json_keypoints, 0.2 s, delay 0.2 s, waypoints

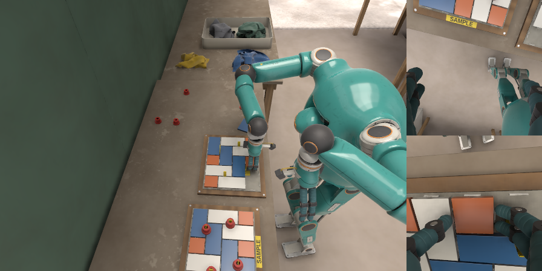R 366 14 38, -1 -12 -99, 19 98 -12, 55, tips 0 -37 146, 12 35 147, -12 35 147. L 322 346 284, 0 0 -100, 0 -100 0, 126, tips 0 75 145, 12 -74 147, -12 -74 147. Base. Camera 600 754 995, -3 -69 -72, -99 9 -5
{"right": {"points": [366.5, 28.1, 157.3, 358.7, -22.9, 42.6, 372.6, 50.2, 33.7], "thumb": [0.0, -37.2, 145.7], "index": [11.5, 34.7, 146.8], "middle": [-11.5, 35.1, 146.6]}, "left": {"points": [322.0, 345.8, 404.3, 321.7, 272.9, 284.2, 321.9, 419.0, 284.4], "thumb": [0.0, 75.1, 145.4], "index": [11.5, -74.0, 146.6], "middle": [-11.5, -74.0, 146.6]}, "base": [0.0, 0.0, 0.000]}

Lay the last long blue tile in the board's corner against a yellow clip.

{"right": {"points": [361.8, 3.3, 179.8, 359.5, -52.3, 65.1, 365.8, 33.0, 55.9], "thumb": [0.0, -42.6, 145.7], "index": [11.5, 41.1, 146.8], "middle": [-11.5, 41.1, 146.5]}, "left": {"points": [322.0, 345.5, 404.9, 321.7, 272.7, 284.7, 321.9, 418.8, 285.0]}, "base": [0.3, 0.2, 0.000]}
